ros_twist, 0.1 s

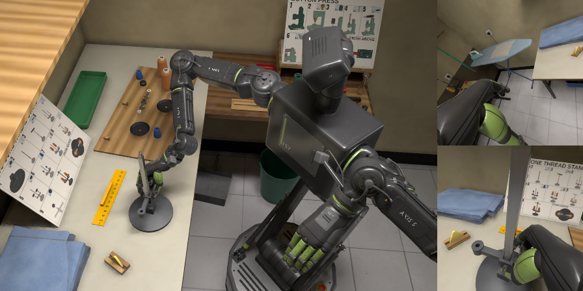R 472 -293 118, 40 33 -86, 68 -74 3, 12, tips 16 29 124, 16 66 125, 7 45 63, -10 43 56, -22 42 51. L 342 257 447, 0 -1 -100, -100 0 0, 96, tips 15 12 123, 21 -106 124, 4 -106 125, -13 -107 122, -28 -104 102. Base. Camera 793 489 1311, -41 -52 -75, -80 60 2

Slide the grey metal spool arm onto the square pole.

right_twist: {linear: {x: 0.001, y: 0.001, z: -0.016}, angular: {x: 0.00, y: 0.00, z: 0.00}}
right_gripper: {position: 0.000}
right_thumb: {thumb_x: 0.000, thumb_y: 0.000, thumb_z: 0.000}
right_index: {index_x: 0.000, index_y: 0.000, index_z: 0.000}
right_middle: {middle_x: 0.000, middle_y: 0.000, middle_z: 0.000}
right_ring: {ring_x: 0.000, ring_y: 0.000, ring_z: 0.000}
right_little: {little_x: 0.000, little_y: 0.000, little_z: 0.000}
left_twist: {linear: {x: 0.000, y: 0.000, z: 0.000}, angular: {x: 0.00, y: 0.00, z: 0.00}}
left_gripper: {position: 0.096}
left_thumb: {thumb_x: 0.000, thumb_y: 0.000, thumb_z: 0.000}
left_index: {index_x: 0.000, index_y: 0.000, index_z: 0.000}
left_middle: {middle_x: 0.000, middle_y: 0.000, middle_z: 0.000}
left_ring: {ring_x: 0.000, ring_y: 0.000, ring_z: 0.000}
left_little: {little_x: 0.000, little_y: 0.000, little_z: 0.000}
cmd_vel: {linear: {x: 0.000, y: 0.000}, angular: {z: 0.00}}
